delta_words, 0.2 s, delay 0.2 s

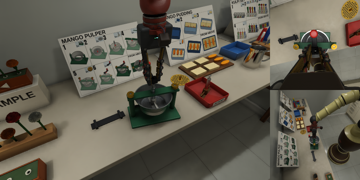R 43 306 421, -1 100 0, 97 1 23, 25. Base. Camera 506, -5 65 75, 100 7 0

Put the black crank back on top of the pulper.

R right 1 down 10 near 1 tipaway 0 close 8 B500500500
